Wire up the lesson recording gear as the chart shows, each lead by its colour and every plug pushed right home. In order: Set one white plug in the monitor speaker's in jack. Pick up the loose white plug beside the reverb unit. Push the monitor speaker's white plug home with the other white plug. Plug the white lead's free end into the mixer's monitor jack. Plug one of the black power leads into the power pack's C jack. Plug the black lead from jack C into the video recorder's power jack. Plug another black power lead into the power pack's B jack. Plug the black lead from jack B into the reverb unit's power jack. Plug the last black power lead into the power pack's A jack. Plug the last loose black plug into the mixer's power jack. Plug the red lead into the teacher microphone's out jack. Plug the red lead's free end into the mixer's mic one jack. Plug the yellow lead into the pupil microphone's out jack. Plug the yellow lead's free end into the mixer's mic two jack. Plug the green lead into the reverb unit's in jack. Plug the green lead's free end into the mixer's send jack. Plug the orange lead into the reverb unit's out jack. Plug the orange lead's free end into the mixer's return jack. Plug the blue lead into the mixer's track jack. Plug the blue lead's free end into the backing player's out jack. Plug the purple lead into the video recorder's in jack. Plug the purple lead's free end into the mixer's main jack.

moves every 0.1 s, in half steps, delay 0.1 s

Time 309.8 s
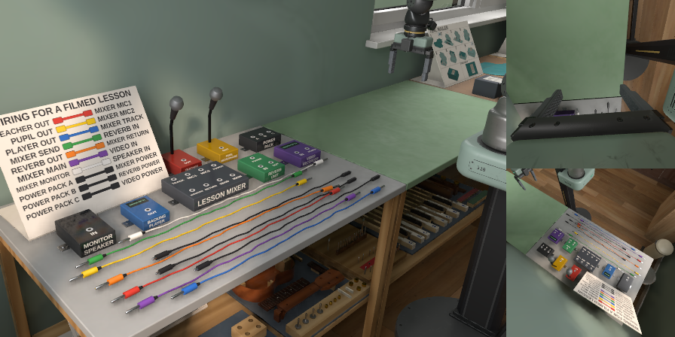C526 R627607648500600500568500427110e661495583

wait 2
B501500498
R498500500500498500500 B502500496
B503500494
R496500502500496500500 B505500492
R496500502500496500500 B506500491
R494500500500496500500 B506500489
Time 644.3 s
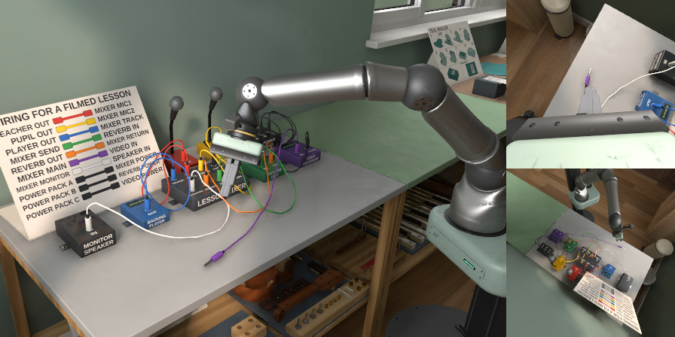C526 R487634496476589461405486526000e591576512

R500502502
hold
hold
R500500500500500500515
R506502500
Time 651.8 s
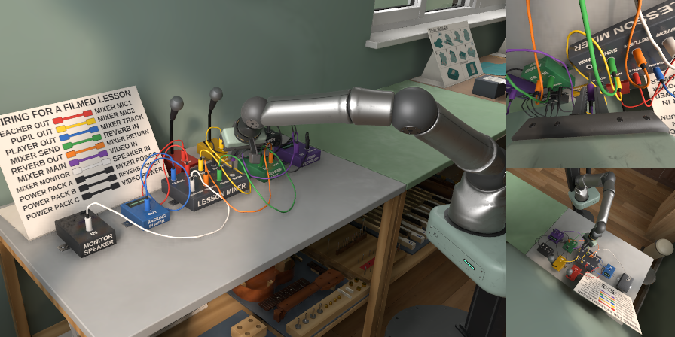C526 R489649575475577559408500461013e585587504

hold
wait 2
R500502500
R500506500
R500510500
R500512500
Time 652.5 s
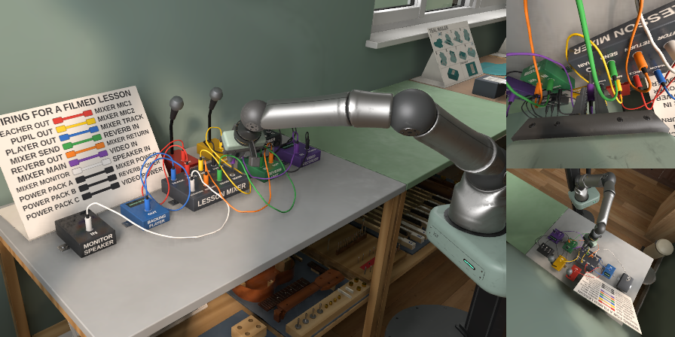C526 R489650574475577559408500461013e585588504

R500512500
R500512500
R500512500
R500510500
R500510500
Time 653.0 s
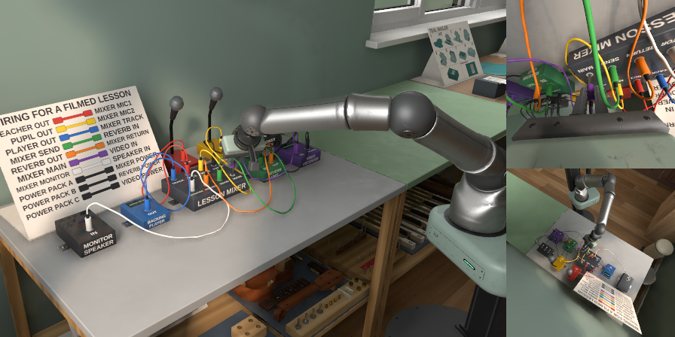C526 R489653574475577559408500461013e585589503

R500512500
R500512500
R500514500
R500516502
R500514502
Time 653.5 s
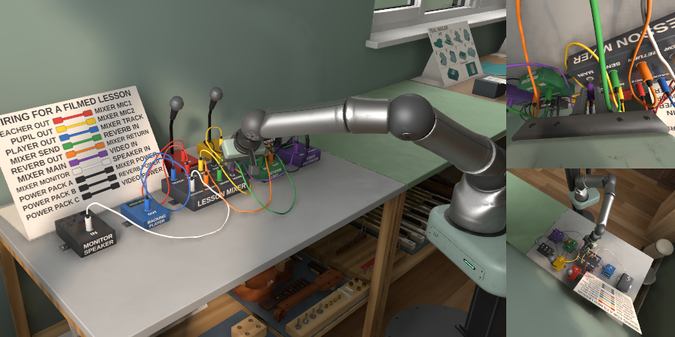C526 R489656574475577559408500461013e584590503

R500516502
R500520500
R500522500
R500526502
R500524502
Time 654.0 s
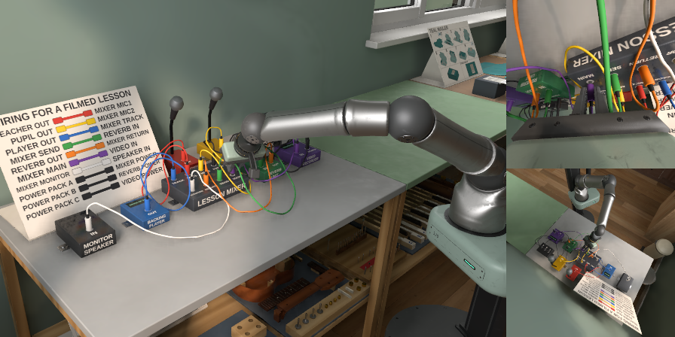C526 R489658574474576560408500461013e584591502

R500522502
R500522502
R500526500
R500530500
R498502500500500500500
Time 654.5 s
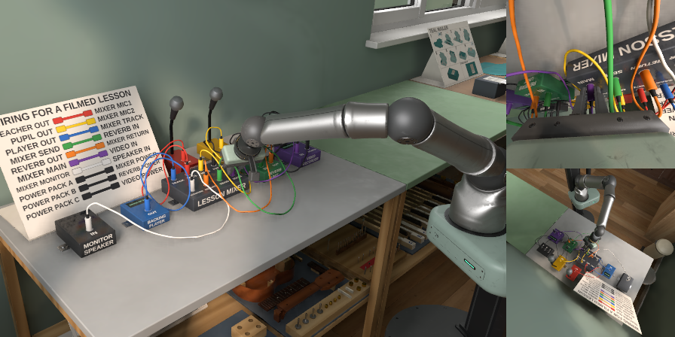C526 R489659574474576560408499461013e584592502

R500502502498500498500
hold
hold
R500502500
hold
R500502500500500500511
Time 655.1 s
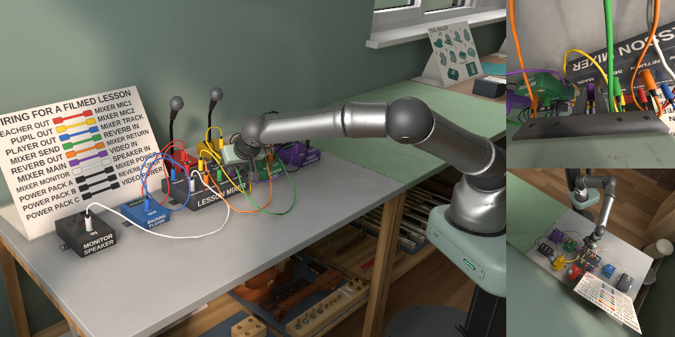C526 R489659574475576559408500461013e584592502

R500502500498500500500
hold
R502494496
R505486488
R509470480
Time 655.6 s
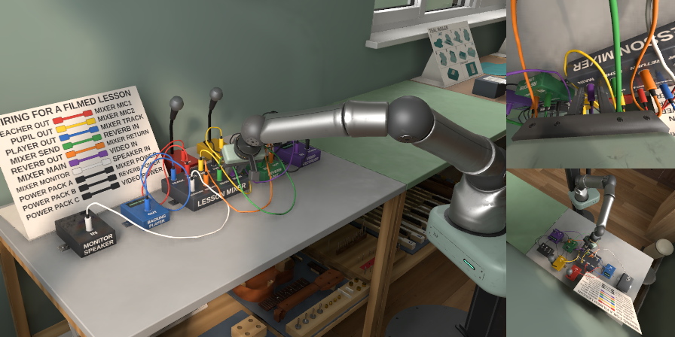C526 R490658573475577559408499461024e585590502

R511454475
R509452476
R507460482
R505474488
hold
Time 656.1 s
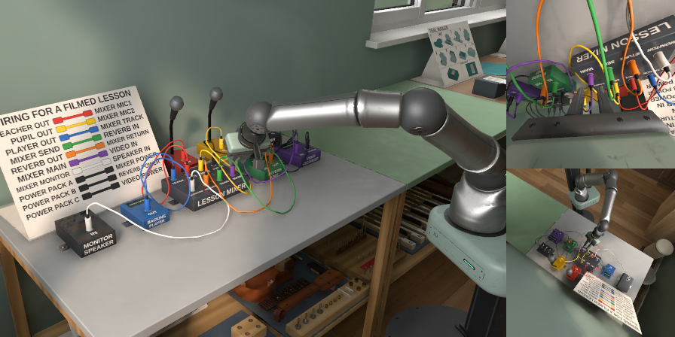C526 R492647568474577559408499461024e590585500

R500498500
hold
hold
R500490498
R502476494
R507454486
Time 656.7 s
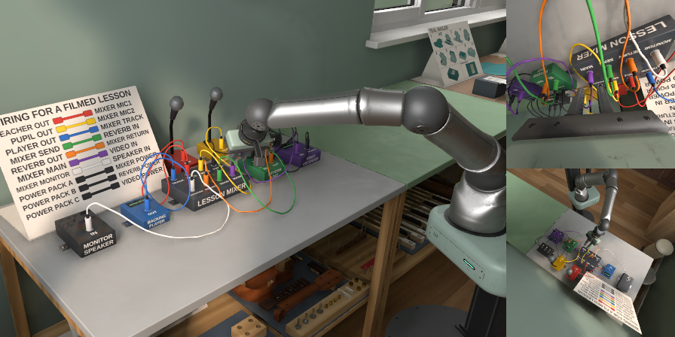C526 R493644567475577559408499461024e591584500

R509432478500500500503
R513420473500500500503
R516416471500500500507
R526424461
R539436452500502498512
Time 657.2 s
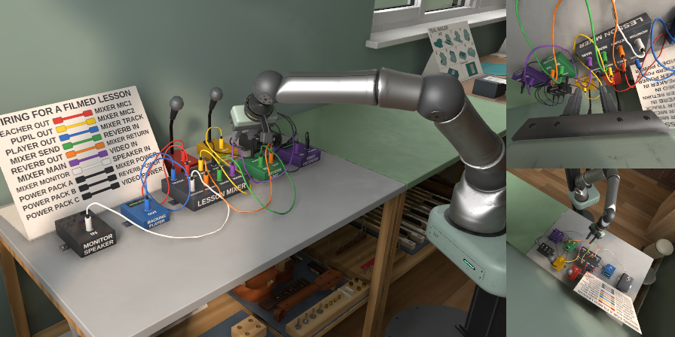C526 R497624559474577559408499461034e599575499

R547448442
R553456439502500500510
R557460439e564478465
R555462441500500500504
R543470452
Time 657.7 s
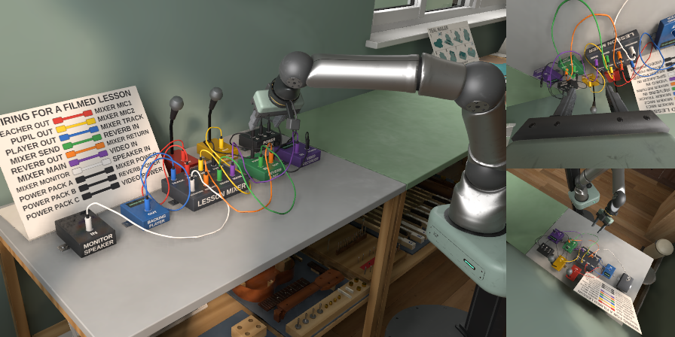C526 R512611543474577559408499461060e616568492

R530480468
R515492483
hold
R500500500
hold
